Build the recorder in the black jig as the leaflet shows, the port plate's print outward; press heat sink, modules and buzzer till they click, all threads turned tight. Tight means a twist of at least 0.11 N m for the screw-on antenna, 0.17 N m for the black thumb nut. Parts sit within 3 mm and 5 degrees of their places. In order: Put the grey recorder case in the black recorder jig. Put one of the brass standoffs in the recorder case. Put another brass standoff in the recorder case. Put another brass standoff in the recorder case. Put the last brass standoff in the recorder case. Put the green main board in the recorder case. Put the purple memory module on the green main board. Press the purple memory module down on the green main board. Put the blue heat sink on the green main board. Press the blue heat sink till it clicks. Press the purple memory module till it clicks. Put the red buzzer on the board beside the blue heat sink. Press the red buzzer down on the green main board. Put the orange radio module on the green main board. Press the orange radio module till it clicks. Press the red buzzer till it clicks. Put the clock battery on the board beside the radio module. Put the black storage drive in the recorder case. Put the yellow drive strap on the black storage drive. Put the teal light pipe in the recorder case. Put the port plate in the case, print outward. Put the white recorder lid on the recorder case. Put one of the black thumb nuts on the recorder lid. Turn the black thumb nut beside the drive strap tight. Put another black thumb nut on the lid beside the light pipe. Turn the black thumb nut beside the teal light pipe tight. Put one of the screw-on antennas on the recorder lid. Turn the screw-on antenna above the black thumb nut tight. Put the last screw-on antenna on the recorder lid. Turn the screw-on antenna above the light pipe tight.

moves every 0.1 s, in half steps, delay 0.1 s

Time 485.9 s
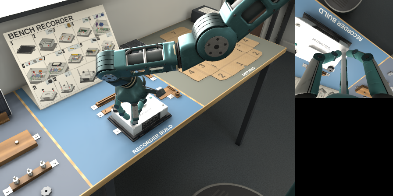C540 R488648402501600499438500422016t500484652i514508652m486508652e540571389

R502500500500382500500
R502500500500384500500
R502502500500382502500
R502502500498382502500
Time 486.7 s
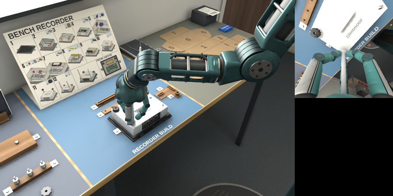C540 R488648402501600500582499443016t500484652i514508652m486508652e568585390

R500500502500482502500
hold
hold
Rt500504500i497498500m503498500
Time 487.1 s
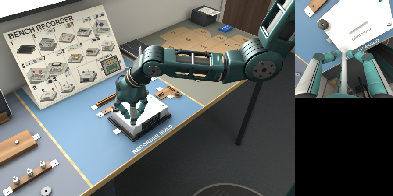C540 R488648402500600500593500464016t500484652i514508652m486508652e571586391

R500500500m504498500
Rt500505500i496498500m504498500
Rt500502500i496498500m504498500
Rt500499500i501500500m504498500
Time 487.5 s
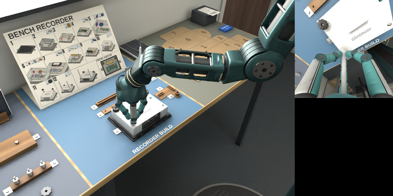C540 R488648402500600500593500464009t500487653i512507652m489506652e570586391

R500500500t500506497i492496496m507496496
Rt500515493i483490489m516491489
Rt500516491i481489487m518490487
R500500500500514498500t500515492i482489488m517490488
R502500500500552498500t500514492
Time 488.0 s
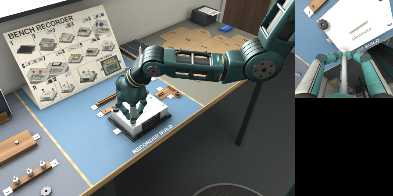C540 R488648402500600500593500463005t500489652i510506652m491505652e570586391

R502500500500586500500
R500500500500606500500
R500500500500612500500t500516491i480488487m519489487
R500500498502614500500t500518489i478487484m521488484
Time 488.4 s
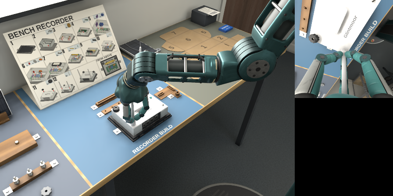C540 R488648402501600499555499417005t500489652i510506652m491505652e565584389

R500500498502614500500t500520488i476485482m523486482
R500500498500614498500
R502500498500614498500
R502500498500614500500
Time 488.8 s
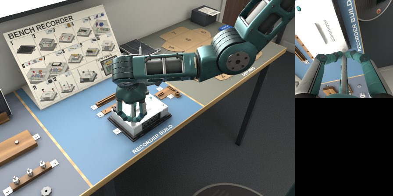C540 R488648402500600500478500402005t500489652i510506652m492505651e551578388

R502500498500614500500
R502500498500614500500
R502500498498614498500
R500500498498614498500
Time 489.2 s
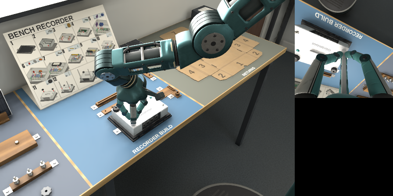C540 R488648402500600500415500447005t500489652i510506652m492505652e536568390

R500500498500614500500
R502500498500614500500
R502500498500614500500
R502502498500614500500
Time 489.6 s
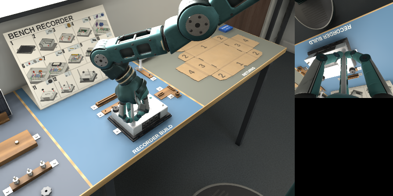C540 R488648403500600500403500525005t500489652i510506652m491505652e529561397

R502502498500614500500
R502502498498614500500
R500502498500614500500i476485482m523486482
R500502498500614500500i476485482m523486482
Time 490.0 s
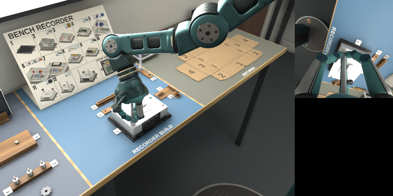C540 R488648403501600500450501587004t500489652i510506652m492505651e538568402

R500502498500604502500i477485482
R500502498500568502500i476485482m523486482
Ri476485482
Rt500518489i476484481
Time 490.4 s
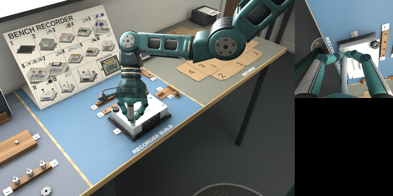C540 R488648402501600499506501600004t500491651i511506652m491505652e550577402

Ri475484482
Rt500512493i482488488m517490488
Rt500504498i494496497m506497497
Rt500499500i501500500m499500500
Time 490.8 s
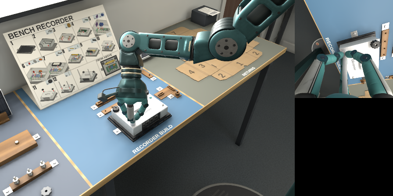C540 R488648402501600499507501600005t500491651i511506652m491505652e551577401

R500502502t500499500
Rt500498500i501501500m499500500
Rt500498500i502501500m499501500
Rt500497500
Rm499501499
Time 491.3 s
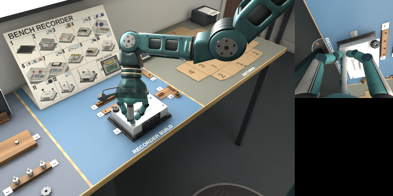C540 R488649402501600500507500600011t500488651i514508652m489507652e551577401

Rm498501500
Rt500498500
R500498500500490500500t500498501m498501501
R500498500500452500500
R498498500500414500500t500499501
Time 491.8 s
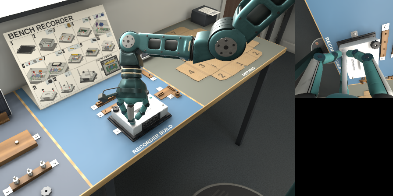C540 R489649402501600500502500600015t500484652i514508652m486508652e551577402

R498498500500394500500
R498498500498390500500
R500498498498388500500
R500498498500388500500
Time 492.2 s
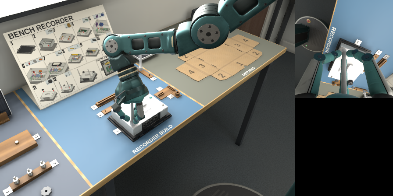C540 R488648403500600500434500575016t500484653i514508652m486508653e539569402

R502498498500388500500
R500498498500390500500
R500500498500390500500
R500500500500390500500
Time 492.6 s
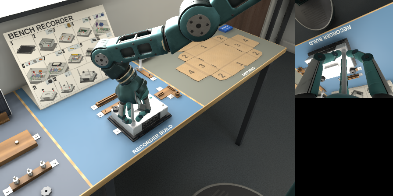C540 R488648402500600500400500507016t500484653i514508652m486508653e530561398

R502500500500388498500
R500500500500388500500
R500500500500388500500
R502500500500390500500
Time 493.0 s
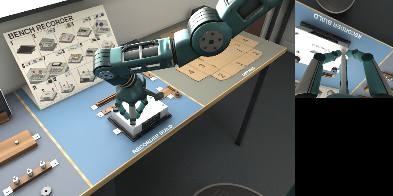C540 R488648402500600499425500434016t500484653i514508652m486508653e535567391

R502500500500390500500
R502500500500390502500
R502500500500390502500
R502500500500398500500
